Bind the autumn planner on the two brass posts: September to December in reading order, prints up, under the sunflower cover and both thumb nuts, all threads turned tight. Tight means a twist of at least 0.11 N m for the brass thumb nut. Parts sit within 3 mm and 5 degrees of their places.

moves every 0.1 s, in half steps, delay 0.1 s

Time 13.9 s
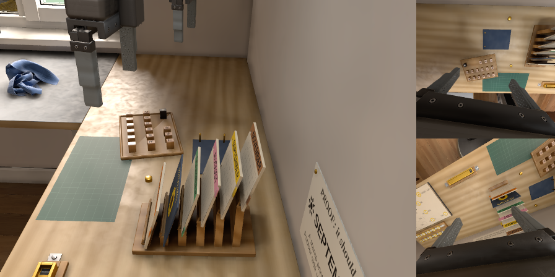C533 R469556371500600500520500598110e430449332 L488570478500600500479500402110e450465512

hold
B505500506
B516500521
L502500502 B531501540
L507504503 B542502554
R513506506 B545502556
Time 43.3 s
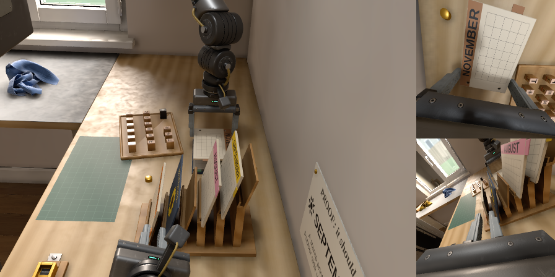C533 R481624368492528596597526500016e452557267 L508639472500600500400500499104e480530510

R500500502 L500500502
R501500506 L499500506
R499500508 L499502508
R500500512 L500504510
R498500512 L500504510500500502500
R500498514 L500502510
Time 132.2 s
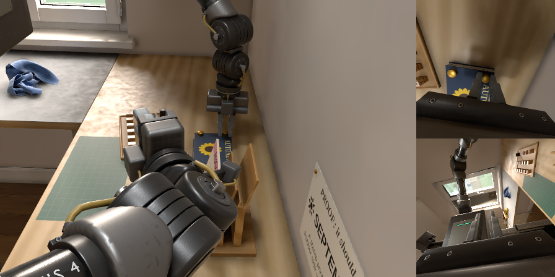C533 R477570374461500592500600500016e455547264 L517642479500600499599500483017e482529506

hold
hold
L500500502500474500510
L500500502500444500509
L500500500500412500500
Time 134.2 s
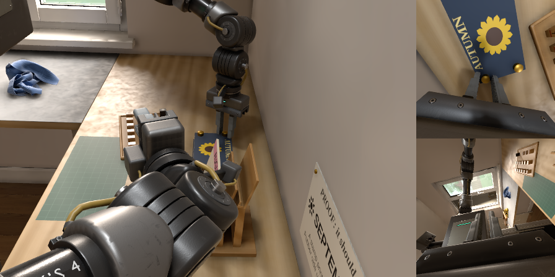C533 R477570374461500592500600500016e455547264 L518642480500600500407500538026e473547511

L498500500500384500500
L498500500500382502500
L500500500500382500500e500506498
L500500498500382500500
L502498500500382500500e502494502
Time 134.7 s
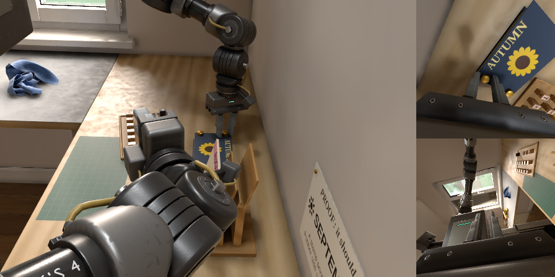C533 R477570374461500592500600500016e455547264 L517642480500600500417500444026e472551511

L500500500500382500500
L500498500500382500500e504494499
L498500500500382500500
L500498500500382500500e500502500
L498502500500386500500
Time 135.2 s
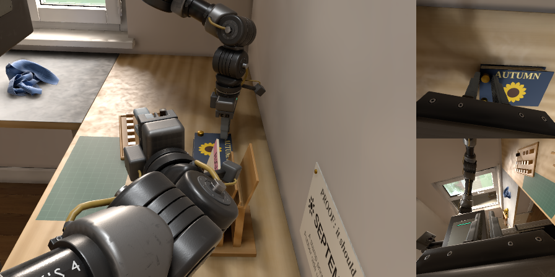C533 R477570374461500592500600500016e455547264 L518642480500600500501500400026e471551511

L500500500500400500500
L500500500500424500474
L500500500500478500500
L500500500500534500500
L500500500500582500500
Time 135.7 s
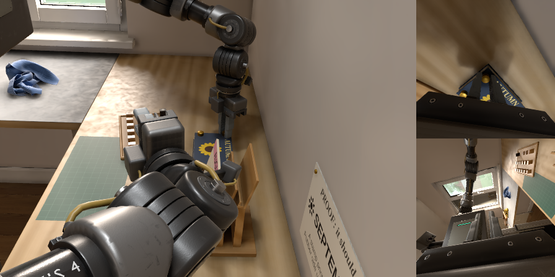C533 R477570374461500592500600500016e455547264 L518642480500600500554500416017e471553511

L500500500500604500500
L500500500500616500500e510476500
L500500500500618500500
L500500500500620500500
L500500500500618500500
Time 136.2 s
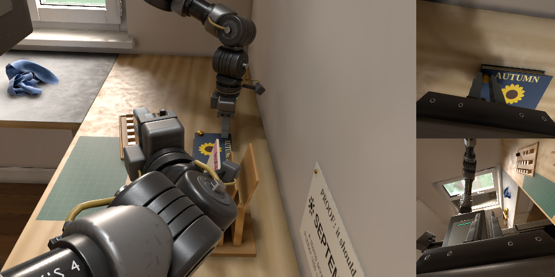C533 R477570374461500592500600500016e455547264 L518642480500600500469500405017e473548511

L500500500500616500500
L500500500500618500500e512474498
L500500500500616500500
L500500500500618500500
L500498500500618500500
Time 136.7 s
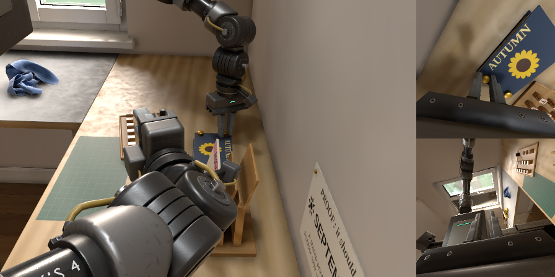C533 R477570374461500592500600500016e455547264 L518642480500600500404500473017e475543511

L500498500500618500500
L500498500500618500500
L500498500500618500500e515472492
L500498500500618500500
L500498500500616500500
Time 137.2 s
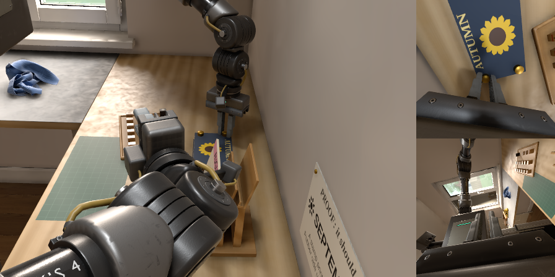C533 R477570374461500592500600500016e455547264 L518642480500600500425500566017e478537509

L500498500500616500500
L500498500500618500500
L500498500500618500500
L500498500500618500500
L500498500500618500500
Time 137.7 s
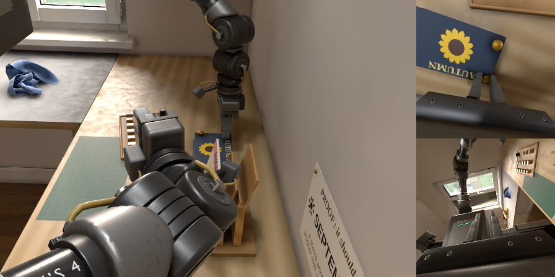C533 R477570374461500592500600500016e455547264 L518642480500600500513500599017e480532507

L500498500500618500500e507486493
L498498500500618500500e498496502
L498498500500616500500e497504505
L498500500500618500500
L500500500500614500500e500500500
